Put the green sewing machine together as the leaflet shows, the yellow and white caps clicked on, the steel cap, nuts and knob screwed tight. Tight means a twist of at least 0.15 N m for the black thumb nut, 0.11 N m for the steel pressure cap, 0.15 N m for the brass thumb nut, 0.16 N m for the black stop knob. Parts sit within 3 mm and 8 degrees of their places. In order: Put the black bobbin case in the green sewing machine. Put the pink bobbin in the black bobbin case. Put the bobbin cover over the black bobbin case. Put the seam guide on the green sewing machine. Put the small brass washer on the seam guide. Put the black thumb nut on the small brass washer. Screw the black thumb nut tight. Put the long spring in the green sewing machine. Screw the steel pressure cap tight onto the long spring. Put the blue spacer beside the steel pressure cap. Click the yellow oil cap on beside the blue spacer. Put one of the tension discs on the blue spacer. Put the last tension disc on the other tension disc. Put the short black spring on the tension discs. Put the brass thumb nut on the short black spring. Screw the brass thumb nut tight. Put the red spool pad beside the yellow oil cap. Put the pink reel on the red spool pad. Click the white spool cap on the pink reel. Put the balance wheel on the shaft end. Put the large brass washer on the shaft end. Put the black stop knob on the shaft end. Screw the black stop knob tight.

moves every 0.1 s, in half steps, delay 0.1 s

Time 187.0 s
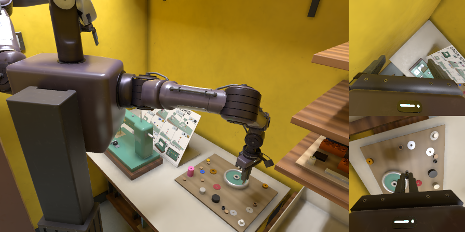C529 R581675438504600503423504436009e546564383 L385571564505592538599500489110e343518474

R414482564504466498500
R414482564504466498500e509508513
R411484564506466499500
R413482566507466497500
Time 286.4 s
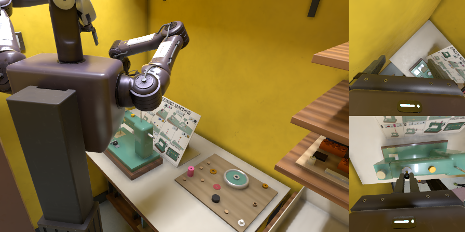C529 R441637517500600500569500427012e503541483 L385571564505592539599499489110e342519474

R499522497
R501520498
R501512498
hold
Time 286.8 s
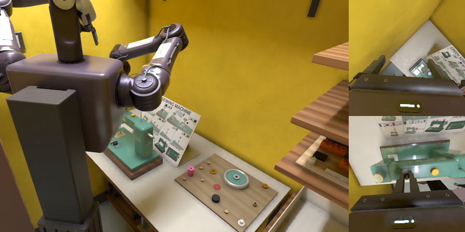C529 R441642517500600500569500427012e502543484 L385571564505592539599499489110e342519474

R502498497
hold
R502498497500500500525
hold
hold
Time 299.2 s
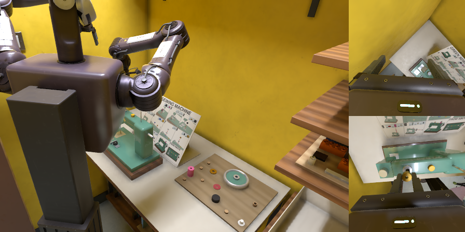C529 R441634518499600499569500427025e503540482 L385571564505592539599499489110e342519474

hold
R504500498
R505500496
R505500496
hold
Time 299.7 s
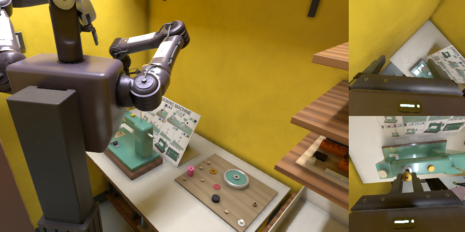C529 R441634518499600499569500427025e503540482 L385571564505592539599499489110e342519474

hold
R500502496
R500508496501500498500
R500512496
R501512498
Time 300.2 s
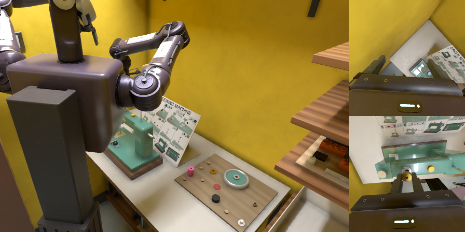C529 R442635517500600500569500427025e503541483 L385571564505592539599499489110e342519474

R501510498
R502510497500508500500
R502506497500546500500
R502502497500586500500
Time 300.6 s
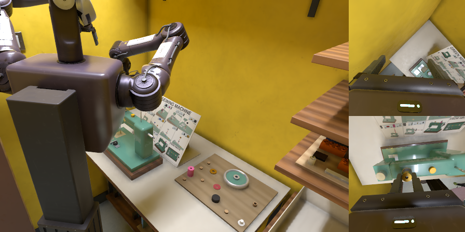C529 R441638517500600500563500423025e503543484 L385571564505592539599499489110e342519474

R502502497500606500500e503514507
R502502497500602500500e499504502
R502502497500564500500
hold
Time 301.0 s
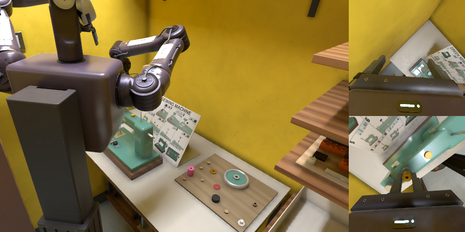C529 R441638517500600500497500400025e504545484 L385571564505592538599499489110e342519474

R502502497500504500500
hold
R502502497500500500510
R502502497500500500509
hold
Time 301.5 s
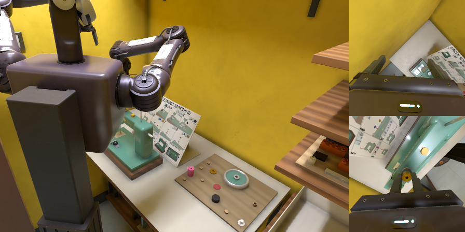C529 R441638517500600500493500400025e504545484 L385571564505592539599499489110e342519474

hold
R499500497
R495498492
R494496487
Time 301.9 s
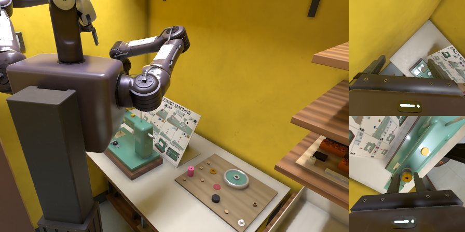C529 R441638517500600499493499400034e504545484 L385571564505592538599499489110e342519474

R508496488
R524498489
R532498483
R529498473
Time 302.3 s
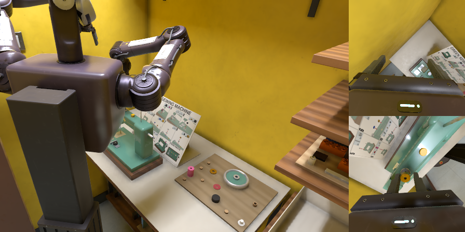C529 R442638516500600500493500400034e506545484 L385571564505592538599499489110e342519474

R518498464
R501498458
R484498466
R475500479
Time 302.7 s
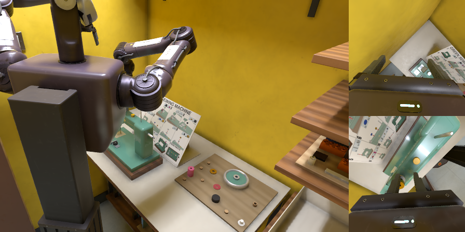C529 R446638511500600500493500400034e510544482 L386571564505592539599500489110e342519474

R468500491
R466500502
R467500507
R470500514
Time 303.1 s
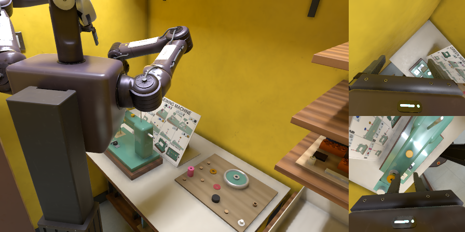C529 R441638508500600499493499400032e506545483 L385571564505592539599499489110e343519474

R480500523
R494500532
R510500533
R520500525e501494498
